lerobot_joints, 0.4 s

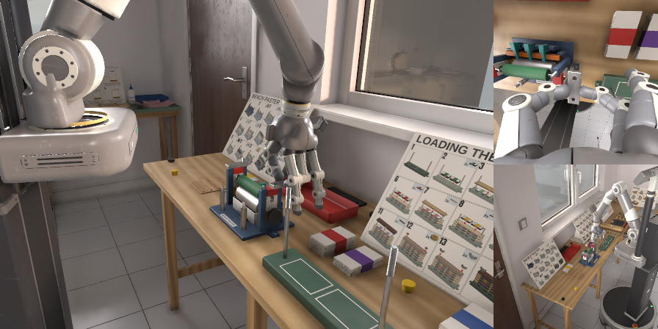R joints 1 28 -2 122 7 40 45, 497 20 151, -4 15 -99, 30 -94 -15, 14, tips 0 -21 158, 30 95 176, 0 16 159, -30 95 176. Torso joints 755. Base. Camera 236 -723 463, 21 92 -32, 98 -22 2
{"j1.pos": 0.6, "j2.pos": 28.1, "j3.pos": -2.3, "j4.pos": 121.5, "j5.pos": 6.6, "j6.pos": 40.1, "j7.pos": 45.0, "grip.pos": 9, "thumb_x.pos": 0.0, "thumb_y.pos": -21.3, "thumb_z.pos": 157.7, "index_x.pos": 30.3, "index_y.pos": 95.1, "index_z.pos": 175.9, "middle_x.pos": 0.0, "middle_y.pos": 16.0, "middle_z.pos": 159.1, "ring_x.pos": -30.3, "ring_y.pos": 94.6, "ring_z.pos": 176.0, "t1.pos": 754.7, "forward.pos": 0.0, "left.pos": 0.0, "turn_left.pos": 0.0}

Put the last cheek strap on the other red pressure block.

{"j1.pos": -2.2, "j2.pos": 25.5, "j3.pos": -0.9, "j4.pos": 124.1, "j5.pos": 8.5, "j6.pos": 40.4, "j7.pos": 48.0, "grip.pos": 0, "thumb_x.pos": 0.0, "thumb_y.pos": -13.3, "thumb_z.pos": 153.6, "index_x.pos": 30.3, "index_y.pos": 94.8, "index_z.pos": 176.1, "middle_x.pos": 0.0, "middle_y.pos": 3.2, "middle_z.pos": 152.1, "ring_x.pos": -30.3, "ring_y.pos": 94.8, "ring_z.pos": 175.7, "t1.pos": 754.6, "forward.pos": 0.0, "left.pos": 0.1, "turn_left.pos": 0.0}
